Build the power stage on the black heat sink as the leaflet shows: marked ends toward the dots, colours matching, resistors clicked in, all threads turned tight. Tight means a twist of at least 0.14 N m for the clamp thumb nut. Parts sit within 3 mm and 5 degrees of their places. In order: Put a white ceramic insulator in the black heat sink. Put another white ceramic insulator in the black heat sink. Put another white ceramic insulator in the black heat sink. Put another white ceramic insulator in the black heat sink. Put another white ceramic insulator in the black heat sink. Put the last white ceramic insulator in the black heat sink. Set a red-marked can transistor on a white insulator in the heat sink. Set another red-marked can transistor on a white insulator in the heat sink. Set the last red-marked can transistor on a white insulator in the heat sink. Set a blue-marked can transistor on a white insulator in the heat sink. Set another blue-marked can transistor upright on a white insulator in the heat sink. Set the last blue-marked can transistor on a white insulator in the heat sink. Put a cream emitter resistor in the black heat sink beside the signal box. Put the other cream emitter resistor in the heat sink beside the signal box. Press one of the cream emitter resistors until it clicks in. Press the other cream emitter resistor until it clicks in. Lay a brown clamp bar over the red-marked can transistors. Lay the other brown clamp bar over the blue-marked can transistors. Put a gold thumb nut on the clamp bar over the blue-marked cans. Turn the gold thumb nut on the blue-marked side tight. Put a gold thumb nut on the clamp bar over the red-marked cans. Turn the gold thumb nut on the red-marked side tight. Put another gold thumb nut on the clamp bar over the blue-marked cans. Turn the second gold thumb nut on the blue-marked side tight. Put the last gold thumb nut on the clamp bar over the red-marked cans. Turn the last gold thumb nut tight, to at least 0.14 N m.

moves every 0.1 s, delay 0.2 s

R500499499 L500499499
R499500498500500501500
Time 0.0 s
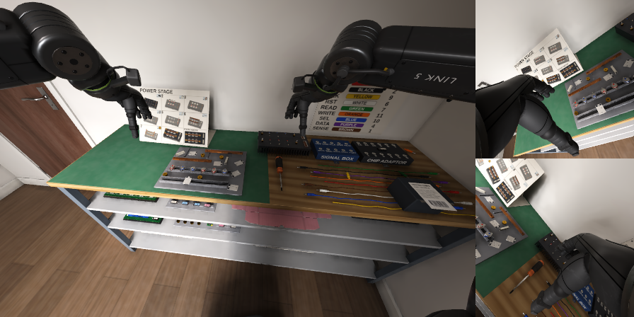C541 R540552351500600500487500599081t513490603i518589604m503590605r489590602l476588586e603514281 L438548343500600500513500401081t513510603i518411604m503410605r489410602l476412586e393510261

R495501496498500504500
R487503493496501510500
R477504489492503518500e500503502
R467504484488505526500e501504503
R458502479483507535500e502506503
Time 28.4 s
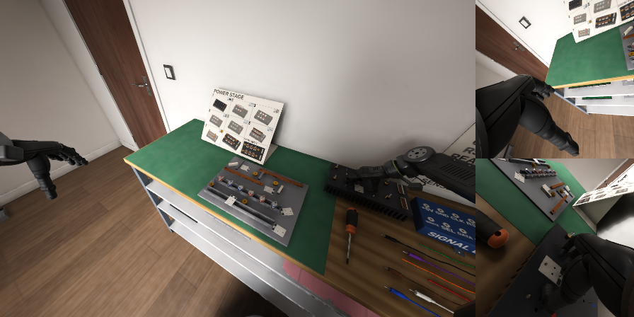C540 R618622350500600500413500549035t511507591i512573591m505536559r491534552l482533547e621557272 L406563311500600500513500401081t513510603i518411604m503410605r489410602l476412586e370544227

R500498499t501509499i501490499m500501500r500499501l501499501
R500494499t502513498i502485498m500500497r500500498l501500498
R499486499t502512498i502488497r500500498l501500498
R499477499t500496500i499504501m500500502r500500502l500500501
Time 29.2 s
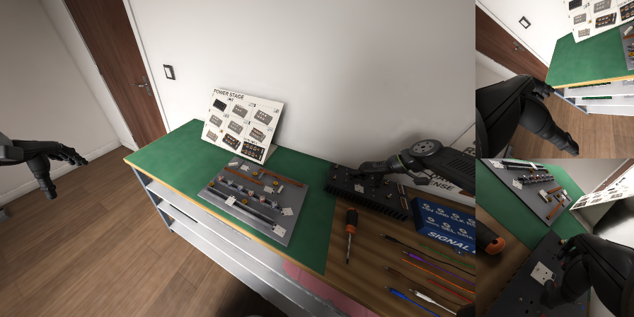C541 R616613349500600500412500548028t513511591i513568591m505537562r491534554l482532549e622555269 L406563311500600500513500401081t513510603i518411604m503410605r489410602l476412586e370544227

R441490482500486501500
R437496481500485501500r500500501
R436499480500484501500
R436499480500484501500
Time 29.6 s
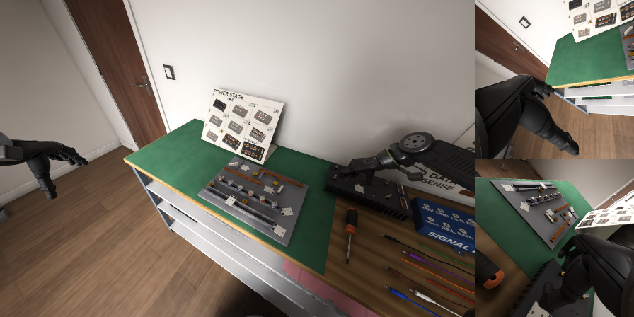C540 R598608344501600500406500534030t513510591i513568591m505537562r491534555l482533550e624554265 L406563311500600500513500401081t513510603i518411604m503410605r489410602l476412586e370544227

R436499481500484501500
R435500480499484501500e495497514 Le500500499
R435500480499484501500
R435500480500485501500
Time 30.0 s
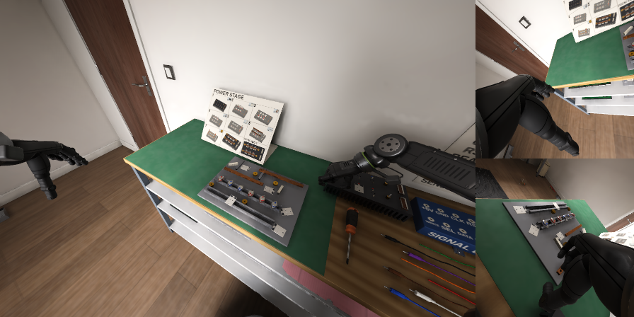C540 R576608338500600500401500516030t513510591i513568591m505537562r492534556l482533550e623554267 L406563311500600500513500401081t513510603i518411604m503410605r489410602l476412586e370544227

R436503480500485501500
R438509481500485501500
R448520484500487501500
R463535488500491500500e486507525
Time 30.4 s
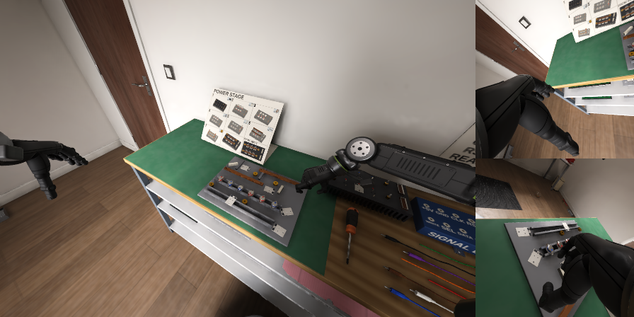C540 R555609332500600500400500499030t513510591i513568591m505537562r492534556l482533550e620554275 L406563311500600500513500401081t513510603i518411604m503410605r489410602l476412586e370544227

R478540492500495501500e488509519
R490535495
R497525498500499501500
R500516498
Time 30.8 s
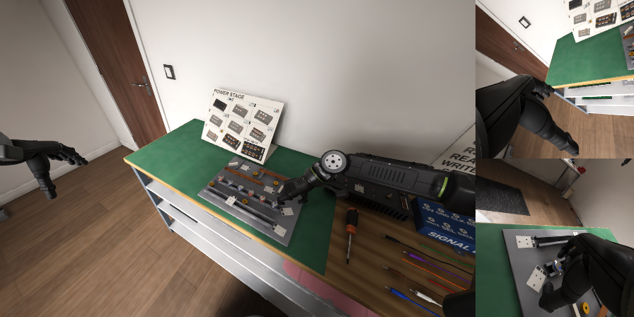C541 R545620329500600500400500490030t513510591i513568591m505537562r492534556l482533550e616556281 L406563311500600500513499401081t513510603i518411604m503410605r489410602l476412586e371544227

R500509499
R500505499
hold
hold
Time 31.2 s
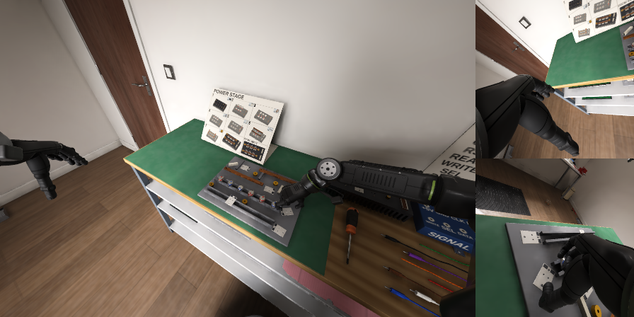C541 R545625328500600500401500490030t513510591i513568591m505537562r492534556l482533550e616558282 L406563311500600500513500401081t513510603i518411604m503410605r489410602l476412586e370544227

hold
hold
hold
R501499499
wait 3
R501505499t500498501i500502501
R502511499
R502516499
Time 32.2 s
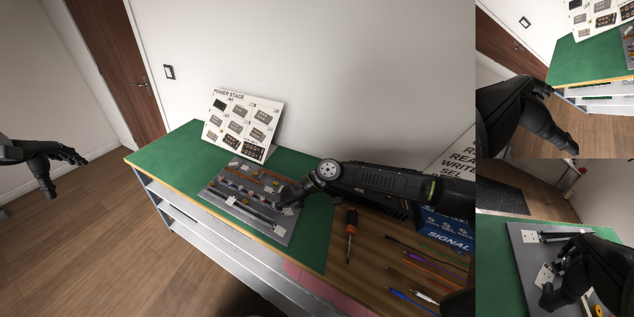C541 R545625328499600500401499490030t513510591i513568591m505537562r492534556l482533550e616558282 L406563311500600500513500401081t513510603i518411604m503410605r489410602l476412586e370544227

R501516499
R500513499
R500510499
R501509499500500499500
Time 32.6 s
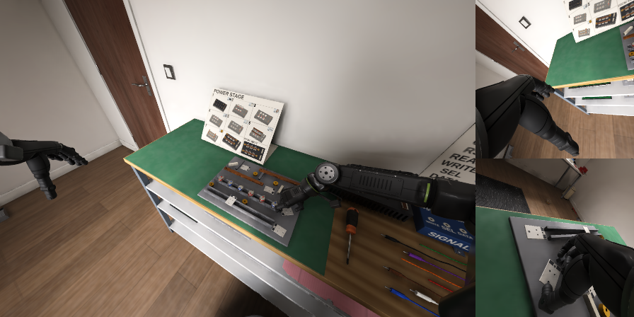C541 R545630329499600500401499490032t513509592i513570591m505537562r492534556l482533550e615560283 L406563311500600500513500401081t513510603i518411604m503410605r489410602l476412586e370544227

hold
Ri500502504
Ri499503505
hold
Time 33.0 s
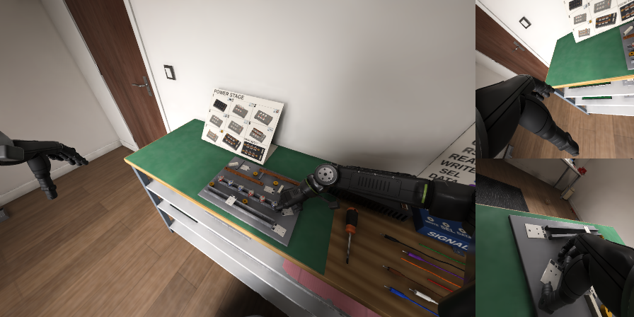C540 R545630329498600501401498490032t513509592i513569589m505537562r492534556l482533550e615560284 L406563311500600500513500401081t513510603i518411604m503410605r489410602l476412586e371544228

Ri499503506
R502504499i499504506
R502498499
R501493499i499505505
R501488500
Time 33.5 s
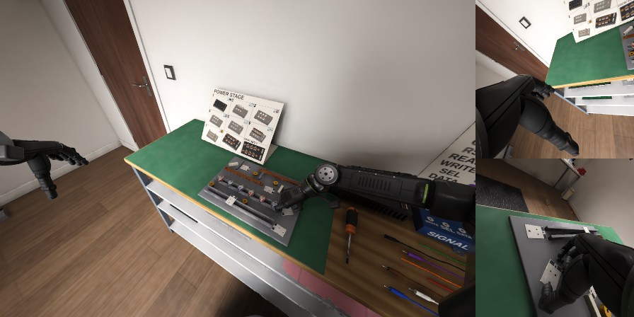C540 R545629329498600500401498490032t513509592i513569592m505537562r492534556l482533550e615560283 L406563311500600500513500401081t513510603i518411604m503410605r489410602l476412586e371544228

R500487500
R500489499i500502499
R500493498i501498497
Ri501497497
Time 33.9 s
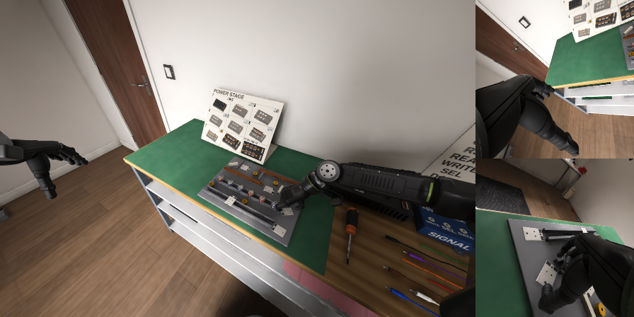C541 R545626328500600500401500490034t513509592i512573596m505537562r492534556l482533550e616558282 L406563311500600499513499401081t513510603i518411604m503410605r489410602l476412586e370544227

R500498499
Ri500499499
hold
hold
R501500498t500502500i500498500
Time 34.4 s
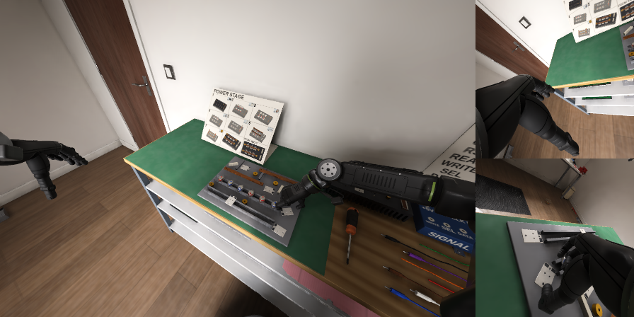C541 R545625328500600500401500490032t513509592i513570592m505537562r492534556l482533550e616558282 L406563311500600500513500401081t513510603i518411604m503410605r489410602l476412586e370544227

Rt500508500i501492499m500500498r500500498l501500499
R501500498t500502500i500497500m500500499r500500499l501500500
Rt500508499i501491497m500500498r500500498l500500499
Rt500497499i500503500m500500501r500500501l500500501
hold
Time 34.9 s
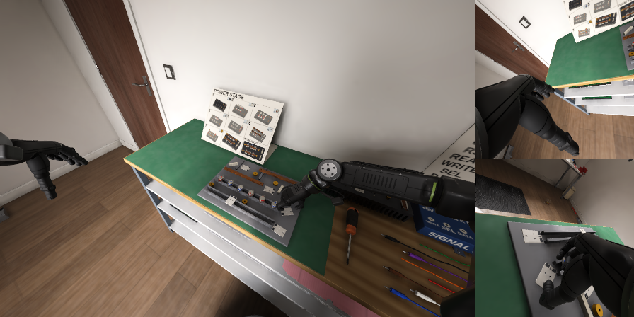C541 R546625328500600500401500490025t513513592i513564592m505537561r492534554l482533549e616558282 L406563311500600500513500401081t513510603i518411604m503410605r489410602l476412586e370544227

Ri499506501
hold
hold
R500500499
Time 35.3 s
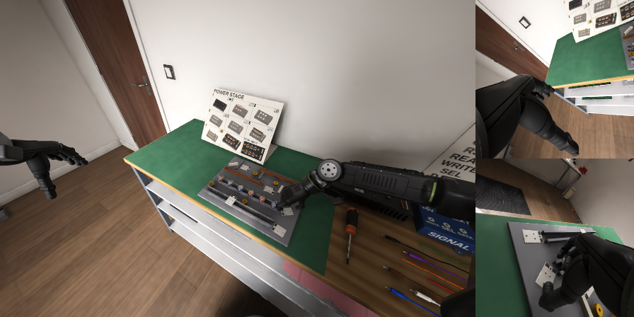C541 R546625328500600500401500490030t513510591i513568592m505537562r492534555l482533550e616558282 L406563311500600500513500401081t513510603i518411604m503410605r489410602l476412586e370544227

R500503499
R499508500
R499513500
R499516500e496501506
R500515499e497503504
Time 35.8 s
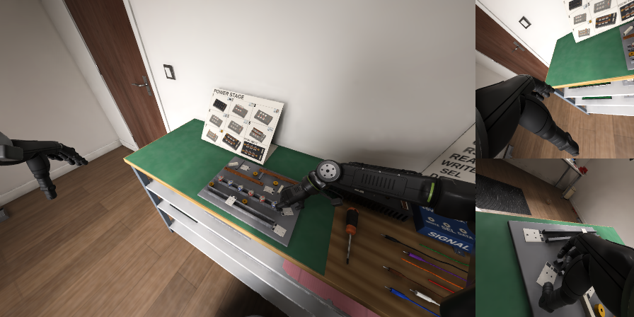C541 R545628328500600500401500490030t513510591i513568592m505537562r492534555l482533550e616559282 L406563311500600500513500401081t513510603i518411604m503410605r489410602l476412586e370544227

R500511499e498502503
R500507499
R500504499
hold
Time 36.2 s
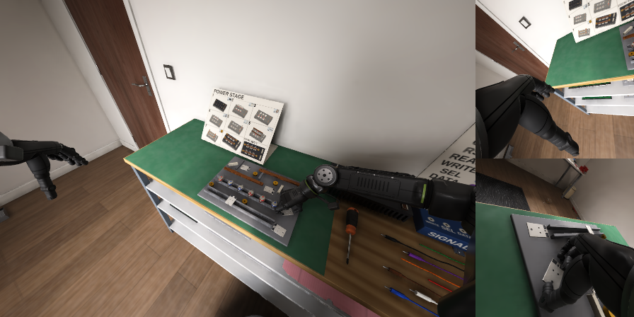C540 R545632328500600500401500490030t513510591i513568591m505537562r492534555l482533550e615560284 L406563311500600500513500401081t513510603i518411604m503410605r489410602l476412586e370544227

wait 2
Rt500505500i500495500
hold
R501501499i501495500
Rt501503500i501495500
R501501499t500499500i500499500
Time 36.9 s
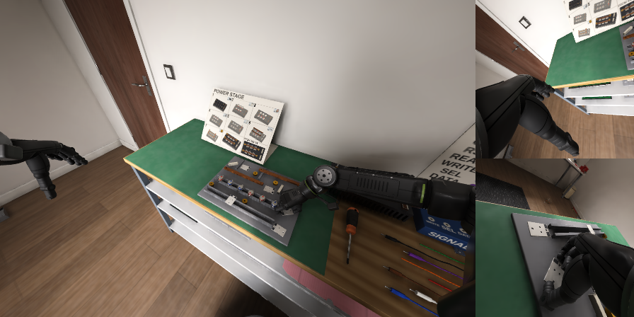C541 R545632328500600500401500490024t513514591i513564591m505537562r492534555l482533550e615560284 L406563311500600500513500401081t513510603i518411604m503410605r489410602l476412586e371544227

Rt500501500i500497500r500500499l500500499
Rt500503499i500496499m500500498r500500498l500500498
Rm500500497l501500498
Rt501504499i501495499r500500498l501500498
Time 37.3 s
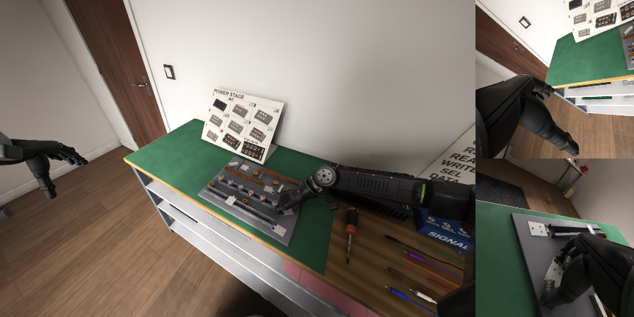C540 R545632328500600500401500490024t513514591i514563591m505537562r492534555l482533549e615560284 L406563311500600500513500401081t513510603i518411604m503410605r489410602l476412586e371544227

Rt501505499m500500497r500500498l501500498
Ri501494499m500500497r500500498
hold
Rt500506499i501493499m500500497r500500498l500500498
hold
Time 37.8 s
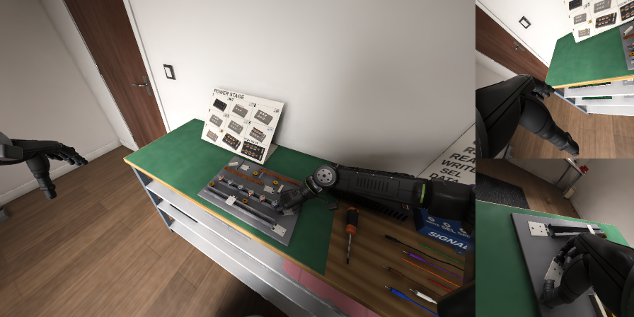C540 R545632328500600500401500490024t514514591i514563591m505537557r492534552l483533547e615560284 L406563311500600500513500401081t513510603i518411604m503410605r489410602l476412586e371544227

hold
R500496499m500500498r500500498l500501498
R500491499
R500481499
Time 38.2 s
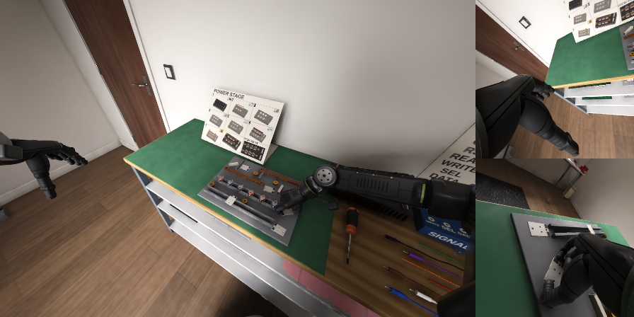C540 R545632328500600500401500490024t514514591i514563591m505537555r492534550l482533545e615560284 L406563311500600500513500401081t513510603i518411604m503410605r489410602l476412586e371544227

R501471499500501500500m500501499r500501499l500501499
R501459500
R503450500500503500500
R510451505500508500500
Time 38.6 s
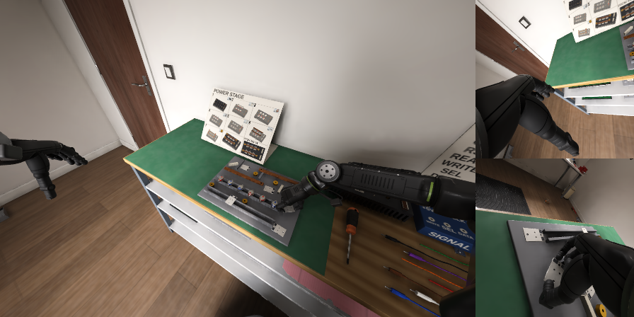C541 R545623328500600500400500491024t513514591i514563592m505537553r492534548l482534543e616557281 L406563311500600500513500401081t513510603i518411604m503410605r489410602l476412586e370544227

R517458509500515500500r500501499
R523473513500520500500
R526486514500522500500
R527495515500523500500
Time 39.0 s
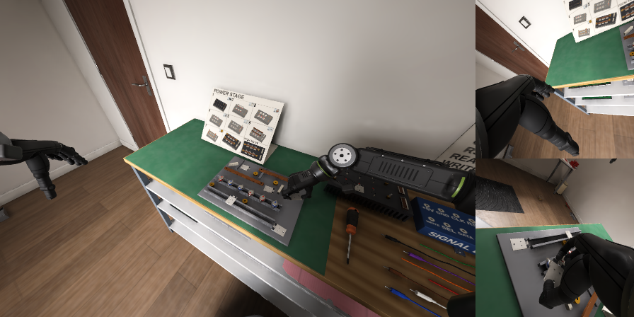C541 R550609331500600500400500505024t513514591i514563592m505538553r492535548l482535543e620554276 L406563311500600500513500401081t513510603i518411604m503410605r489410602l476412586e371544227

R527499515500523500500
R527500515500524500500
R527500515500524500500
R526499515500524500500
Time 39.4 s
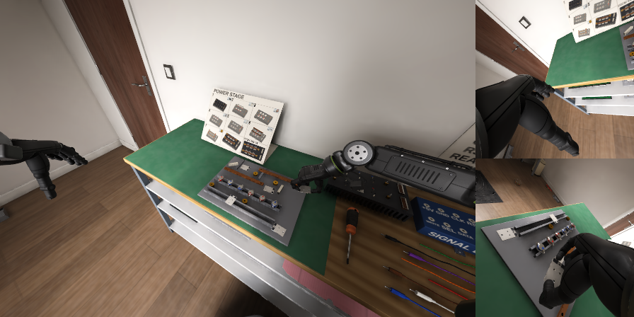C541 R559608337500600500405500532024t513514591i514563592m505538553r492535547l482535543e622554270 L406563311500600500513500401081t513510603i518411604m503410605r489410602l476412586e370544227

R526499515500523500500
R526499515501523500500
R527500515501523500500
R527500515501523500500
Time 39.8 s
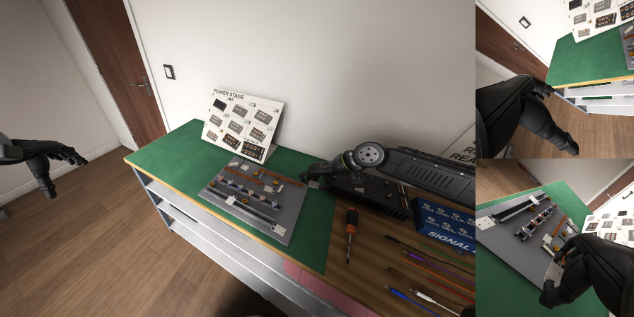C541 R568608342500600500417500556024t513514591i514563592m505538553r492535547l482535543e624554267 L406563311500600500513500401081t513510603i518411604m503410605r489410602l476412586e370544227

R527499514500523499500
R527499515500524499500
R527499515500524500500
R526499515501524500500
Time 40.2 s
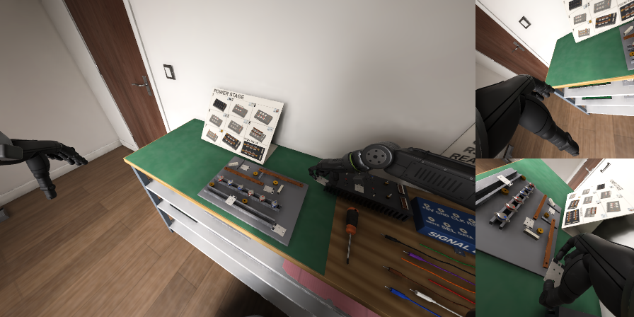C541 R577608347500600500436500577024t513514591i514563592m505538553r492535547l482535543e624554264 L406563311500600500513500401081t513510603i518411604m503410605r489410602l476412586e370544227

R526499515501523500500
R526499515501523499500
R527499515500523499500e500497503
R527499515500523500500e499497505
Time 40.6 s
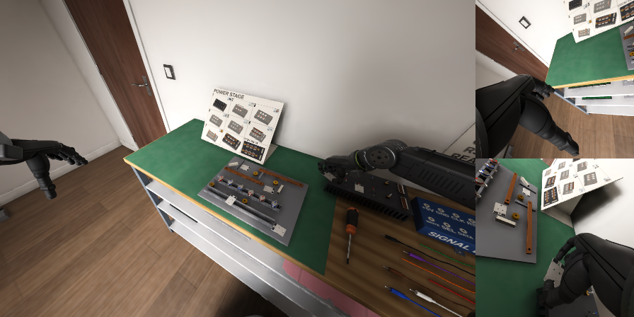C541 R586608353500600500459500591024t513514591i514563592m505538553r492535547l482535543e624554264 L406563311500600500513500401081t513510603i518411604m503410605r489410602l476412586e370544227

R526499515500524500500e499497506
R526500515501524500500e499499507
R526499515501524499500e498499508
R527499515501523499500e497499510
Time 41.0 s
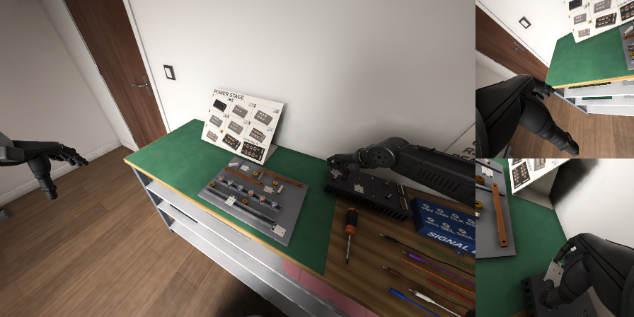C541 R595609358499600500486500599024t513514591i514563592m505538553r492535547l482535543e624554265 L406564311500600500513500401081t513510603i518411604m503410605r489410602l476412586e370544227

R526499515500523499500e496499512
R526499514500523500500e495499513
R526499514500524500500e494498514
R526499515500524499500e492498516
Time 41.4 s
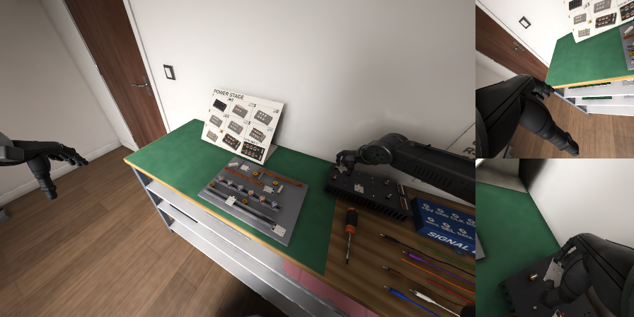C541 R604608364499600500513500599024t513514591i514563592m505538553r492535547l482535543e623553269 L406563311500600500513500401081t513510603i518411604m503410605r489410602l476412586e370544227

R526501515501523499500e491499517
R525509514501521499500e491501517
R522518512501519500500e491503518
R515523508500513500500
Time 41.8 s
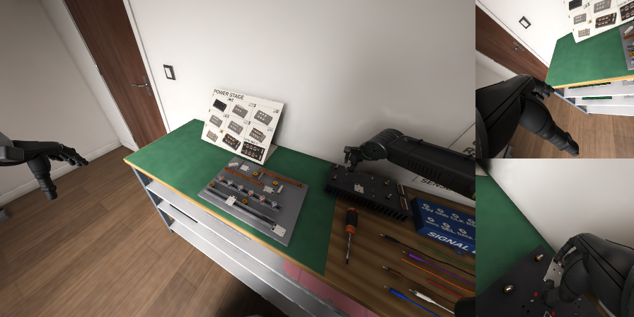C541 R613609369500600500539500592024t513514591i514563592m505538553r492535547l482535543e620553274 L406563311500600500513500401081t513510603i518411604m503410605r489410602l476412586e370544227

R507523504500507499500
R503518500500503499500
R500512499
hold
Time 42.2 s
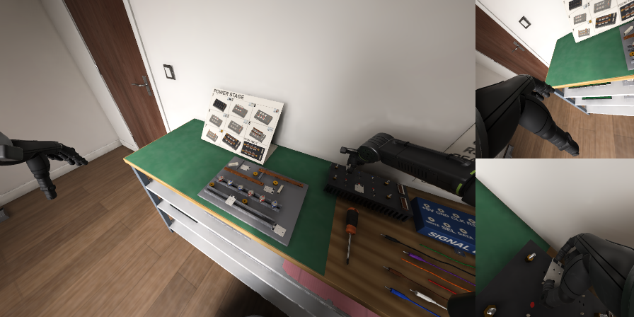C541 R617617371500600500550500587024t513514591i514563592m505538553r492535547l482535543e618554278 L406563311500600500513500401081t513510603i518411604m503410605r489410602l476412586e370544227

R500502499
hold
hold
hold
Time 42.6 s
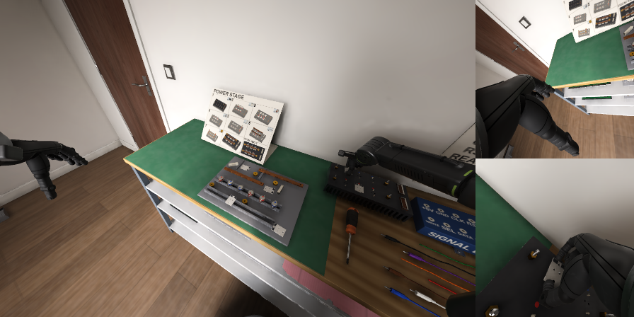C541 R617619371500600500550500587024t513514591i514563592m505538553r492535547l482535543e618555278 L406563311500600500513500401081t513510603i518411604m503410605r489410602l476412586e370544227

R499500500
R499501501500501500500
R499502501
R499501500
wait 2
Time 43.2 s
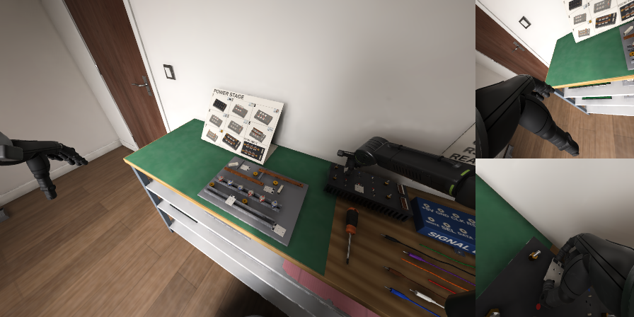C541 R617619372500600500551500586024t513514591i514563592m505538553r492535547l482535543e618555279 L406563311500600500513500401081t513510603i518411604m503410605r489410602l476412586e370544227

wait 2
R500501499
R499502499501500500500
R499504499
R499505499
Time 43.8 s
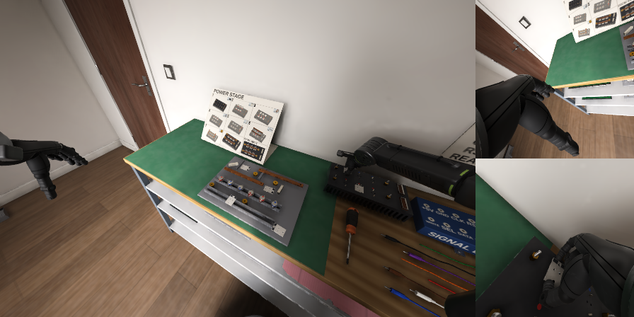C541 R616620372500600500551500586024t513514591i514563592m505538553r492535547l482535543e618555279 L406563311500600500513500401081t513510603i518411604m503410605r489410602l476412586e370544227

R500504499
R500503499
R500502499
hold
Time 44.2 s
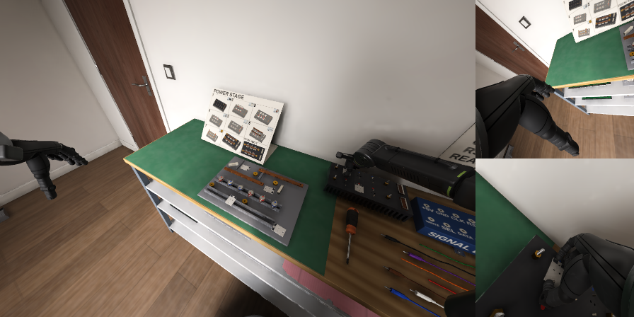C541 R616621372500600501551499586024t513514591i514563592m505538553r492535547l482535543e617556279 L406563311500600500513500401081t513510603i518411604m503410605r489410602l476412586e370544227

hold
hold
hold
Rt500503500i500497499
